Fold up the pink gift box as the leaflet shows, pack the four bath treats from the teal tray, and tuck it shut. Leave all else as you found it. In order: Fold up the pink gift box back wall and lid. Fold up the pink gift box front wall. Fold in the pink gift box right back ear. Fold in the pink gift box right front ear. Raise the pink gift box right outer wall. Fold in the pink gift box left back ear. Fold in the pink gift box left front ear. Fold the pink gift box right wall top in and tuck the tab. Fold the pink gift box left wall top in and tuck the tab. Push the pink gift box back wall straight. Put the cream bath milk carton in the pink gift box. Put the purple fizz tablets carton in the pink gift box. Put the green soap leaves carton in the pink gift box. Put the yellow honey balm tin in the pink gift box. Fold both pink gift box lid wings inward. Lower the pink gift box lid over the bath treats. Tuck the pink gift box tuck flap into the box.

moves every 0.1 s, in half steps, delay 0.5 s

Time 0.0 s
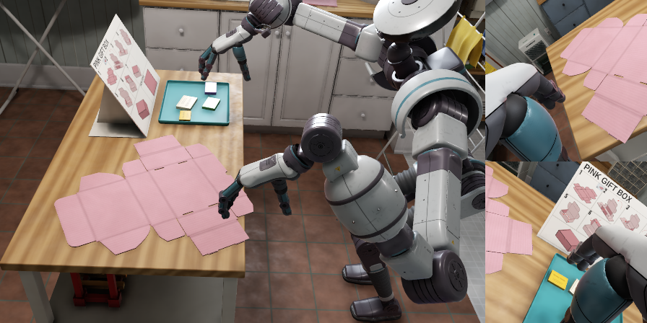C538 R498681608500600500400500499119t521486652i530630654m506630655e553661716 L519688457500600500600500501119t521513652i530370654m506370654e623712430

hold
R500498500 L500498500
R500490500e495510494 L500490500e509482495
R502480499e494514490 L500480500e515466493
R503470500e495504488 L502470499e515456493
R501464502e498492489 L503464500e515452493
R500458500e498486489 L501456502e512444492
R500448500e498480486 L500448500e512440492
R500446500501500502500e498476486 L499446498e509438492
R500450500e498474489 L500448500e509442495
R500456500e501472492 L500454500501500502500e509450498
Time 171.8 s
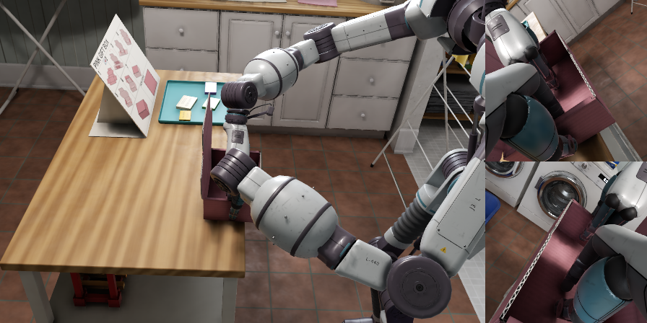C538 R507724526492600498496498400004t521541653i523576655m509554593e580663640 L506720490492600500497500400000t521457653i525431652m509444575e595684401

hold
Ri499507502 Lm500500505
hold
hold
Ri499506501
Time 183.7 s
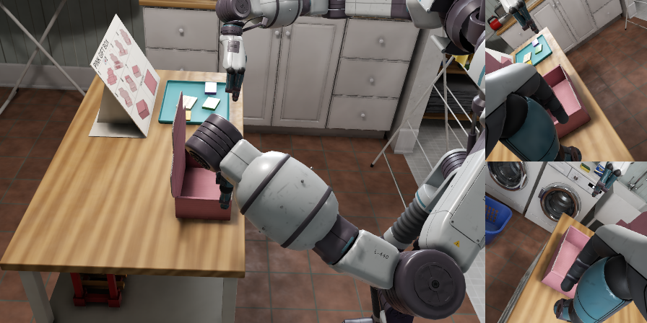C538 R505678575500600500496500400004t522541653i524576655m509554593e593635667 L500679460500600500496500400023t521472654i523412655m508446593e587663386

hold
hold
Lt500501500i500499501
Lt500508501i500490502m500500508
Lt500521502i501480502m499493532
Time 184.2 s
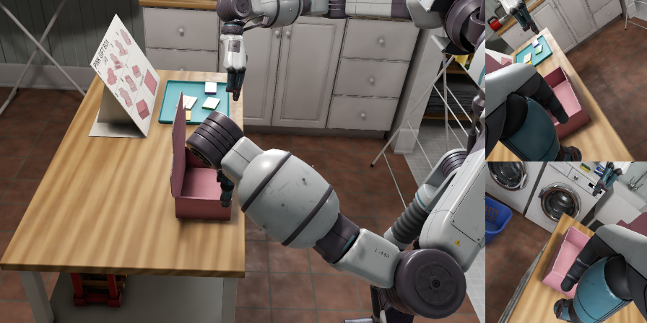C538 R505678576500600500496500400004t522541653i524576655m509554593e593635667 L501678460500600500496500400023t521472654i523412655m508446593e587663386

Lt500533500i502468499m497462555
Lt501529498i503471497m499435550
Lt500522497i504484498m503435530
Lt500512497i503492498m499466507
Li504496499m499481500
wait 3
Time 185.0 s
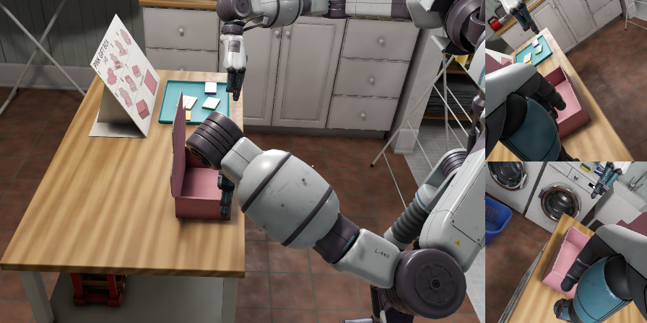C538 R505678576500600500496500400004t522541653i524576655m509554593e593635667 L501678460500600500496500400097t521505654i525376655m507399652e587663386

hold
Rt500499500i500502501
Rt499489502i500513503m499500508
Rt499471503i500528503m498515538
Rt500457501i503539501m497541556
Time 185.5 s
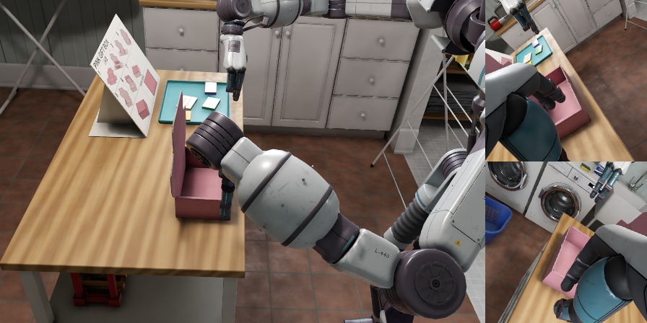C538 R505678576500600500496500400004t522541653i524576655m509554593e593635667 L501678460500600500496500400119t521514652i530371654m506370655e587663386

Rt501458497i505540496m498565548
Rt501471495i506527495m499557523
Rm500531506
Rm500517500
Rm500510500
Ri500503499
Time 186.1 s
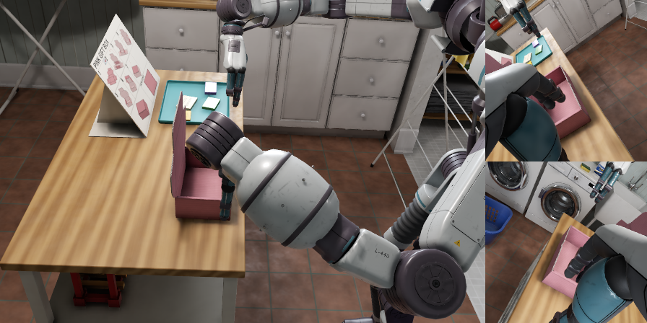C538 R505678576500600500496500400084t521500655i526617657m506591649e593635667 L501678460500600500496500400119t521514652i530371654m506370655e587663386

hold
hold
hold
hold
hold
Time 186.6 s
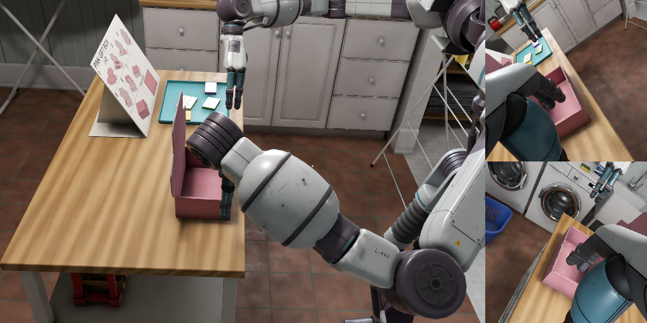C538 R505678576500600500496500400119t522486652i530627654m506630654e593635667 L501678460500600500496500400119t521514652i530371654m506370655e587663386

R486508520500516500500t500508502i500499500m500498500
R472516541500532500500t500511502i500495501m500495500
R467520550500538500500t500513501i500492500m500492500
R468520549500540500500t500512500i500493499m500490500
R468520549500540500500t499511500m500489500
R467520547500538503500t499511500i500495499m500489500
R467520547500538503500i500493500m500489500
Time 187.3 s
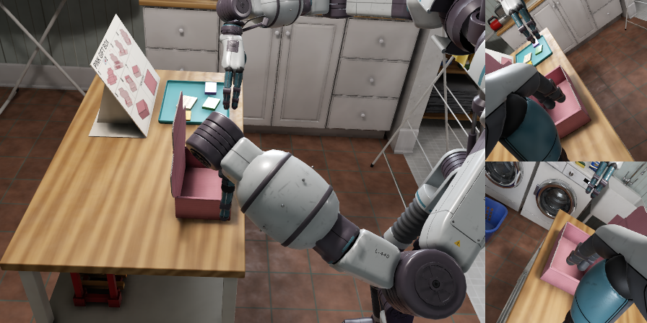C538 R502679580500600500484500401114t522492653i530623656m506629654e595635669 L501678460500600500496500400119t521514652i530371654m506370655e587663386

R468520549501540502500t500506500i500490500m500489500
R467518547501540502500t500504500i500489500m500489500
R467520547501540502500t500503500i500496500m500495500e515490511
R467520547500540503500t500503500i500496500m500496500
R468520549500538503500m500499500
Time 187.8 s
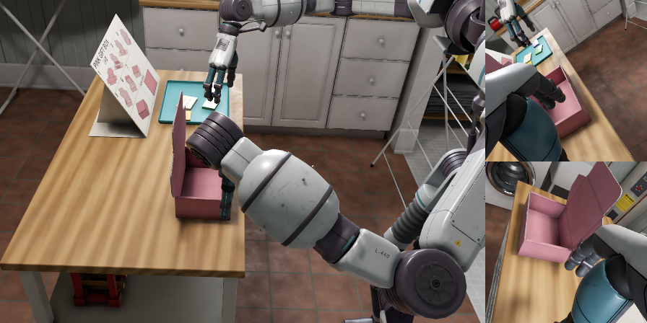C538 R494685593500600500451500413083t521509653i529613655m506612654e601634672 L501678460500600500496500400119t521514652i530371654m506370655e587663386

R467518547501538502500t501510500i500493500m500496500
R467520547501540502500t500501500i500498500m500499500
R467520547501540502500t500499500
R467520547501540502500
R467518547501538502500
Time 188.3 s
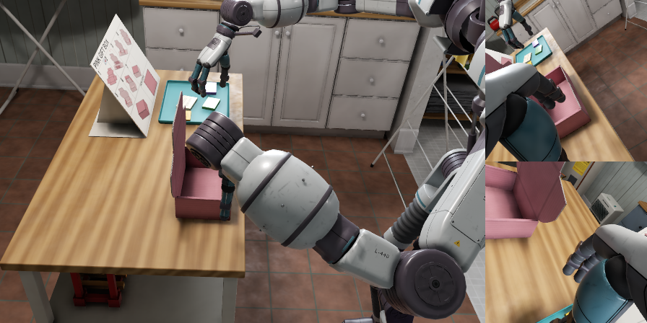C538 R485690605500600500423500436068t521514653i529603655m506602654e605632674 L501678460500600500496500400119t521514652i530371654m506370655e587663386

R467520547501538502500
R465520549501540502500
R467520547501540502500
R467520547501540502500e485508489
R466522546501538502500
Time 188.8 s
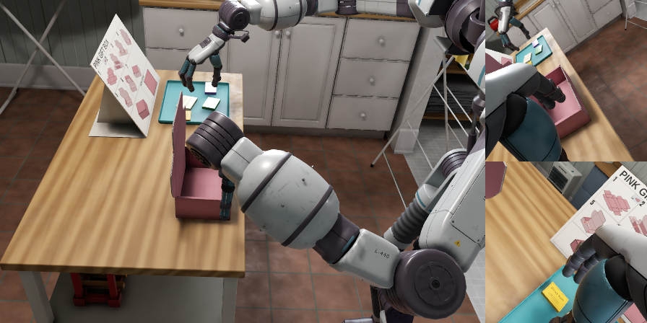C538 R476695618501600499405500468065t521515653i529601655m506601654e605634674 L501678460500600500496500400119t521514652i530371654m506370655e587663386

R467526547503538500500
R470540545503538500500
R477566531504528502500
R487582519503516503500
R495562507501506502500
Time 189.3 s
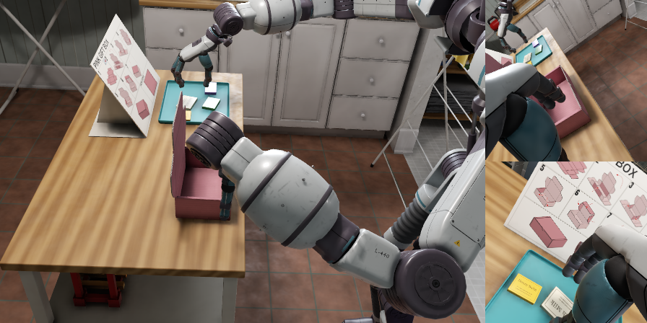C538 R467700631500600499400500504065t521515653i529601655m506601654e601637671 L501677460500600500496500400119t521514652i530371654m506370655e587663386

L500498500
hold
hold
hold
hold
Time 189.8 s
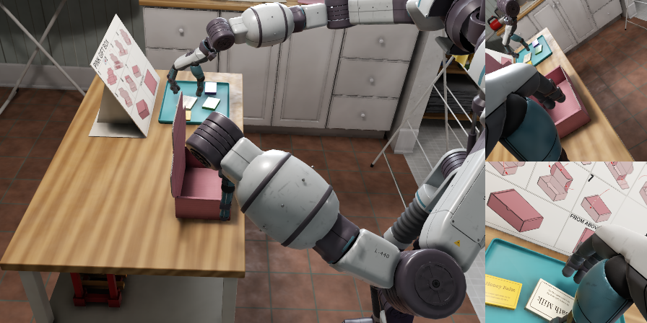C538 R462715638500600499403501525065t521515653i529601655m506601654e597644666 L501678460500600500496500400119t521514652i530371654m506370655e587663386

R497502500
hold
hold
hold
hold
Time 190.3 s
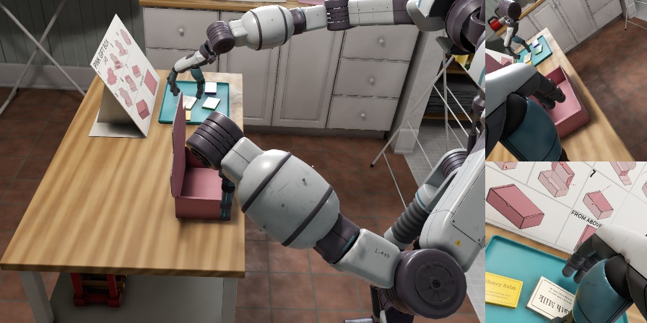C538 R462715638500600500403500525065t521515653i529601655m506601654e597644666 L501678460500600500496500400119t521514652i530371654m506370655e587663386

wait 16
R500522500
R500544500500498500500
R500550500e496512493
R498534501
R500518500
hold
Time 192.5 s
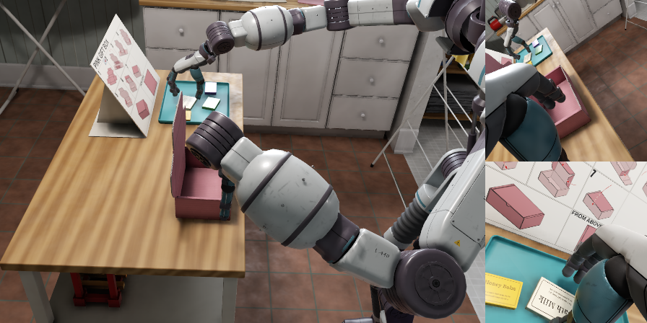C538 R462717638500600500403500525065t521515653i529601655m506601654e597645665 L501677460500600500496500400119t521514652i530371654m506370655e587663386

Ri501502500
hold
Rt500498500
Rm500501500
hold
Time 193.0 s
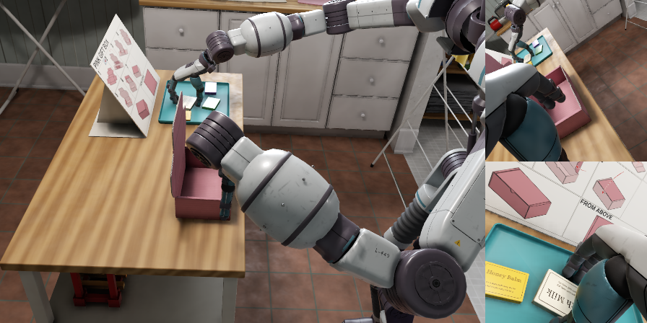C538 R462724638499600500403499524065t521516653i529600655m506601654e597647664 L501677460500600500496500400119t521514652i530371654m506370655e587663386

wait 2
Rt501497500
Rt500502500i500497500m500498500
Rt500506500i500494500m500494500
Rt500510500i500490500m500491500
Rt500502500i500499500m500501500
Rt501506500i500497500m500501500
Rt501509499i500495500m500499500
Rt501510499
